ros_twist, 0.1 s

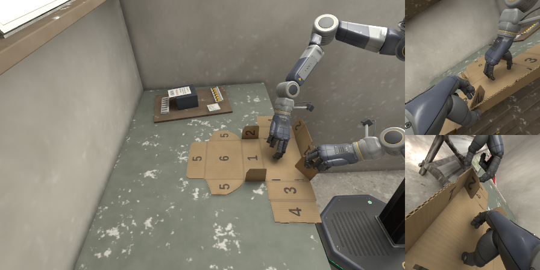R 567 -38 868, 25 0 -97, 9 100 2, 66, tips 13 9 124, 22 90 125, 6 89 125, -10 41 64, -21 39 58. L 466 106 917, 29 -19 -94, -94 11 -31, 30, tips 15 -24 125, 24 -69 125, 6 -70 125, -10 -40 66, -21 -39 60. Base. Camera 793 697 1575, 7 -77 -64, -100 -2 -9

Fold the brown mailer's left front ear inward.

right_twist: {linear: {x: 0.000, y: -0.003, z: 0.000}, angular: {x: 0.00, y: 0.00, z: 0.00}}
right_gripper: {position: 0.068}
right_thumb: {thumb_x: 0.000, thumb_y: 0.000, thumb_z: 0.000}
right_index: {index_x: 0.000, index_y: 0.000, index_z: 0.000}
right_middle: {middle_x: 0.000, middle_y: 0.000, middle_z: 0.000}
right_ring: {ring_x: 0.000, ring_y: 0.000, ring_z: 0.000}
right_little: {little_x: 0.000, little_y: 0.000, little_z: 0.000}
left_twist: {linear: {x: -0.017, y: -0.047, z: -0.010}, angular: {x: 0.05, y: -0.19, z: 0.06}}
left_gripper: {position: 0.008}
left_thumb: {thumb_x: 0.009, thumb_y: -0.133, thumb_z: -0.044}
left_index: {index_x: -0.006, index_y: 0.065, index_z: -0.021}
left_middle: {middle_x: 0.000, middle_y: 0.061, middle_z: -0.026}
left_ring: {ring_x: -0.004, ring_y: 0.001, ring_z: -0.021}
left_little: {little_x: -0.003, little_y: 0.000, little_z: -0.023}
cmd_vel: {linear: {x: 0.000, y: 0.000}, angular: {z: 0.00}}
